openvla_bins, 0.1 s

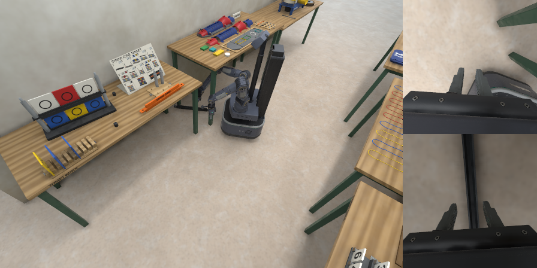R -75 -397 2567, -31 58 75, 14 -76 64, 50. L 92 -170 1968, -2 65 76, -10 -76 64, 22. Base. Camera 1825, 2 -65 -76

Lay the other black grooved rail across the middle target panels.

128 128 128 128 128 128 116 128 128 128 128 128 128 52 129 127 128
